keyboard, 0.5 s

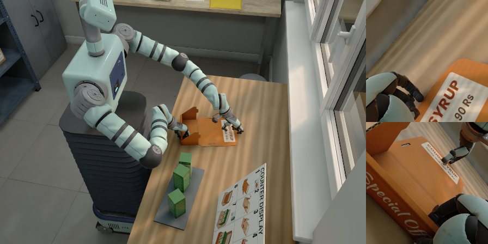R -33 1148 1016, -5 100 0, 100 5 1, 4, tips 13 34 104, 18 50 104, 4 52 103. L 223 1160 1054, -10 99 2, -97 -10 24, 31, tips 12 -9 91, 13 -69 91, 5 -37 62. Base. Camera 1161, -1 71 70, 100 2 0

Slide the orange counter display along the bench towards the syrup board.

R> a4 s52 q8 x4 L> a12 s19 q8 x4
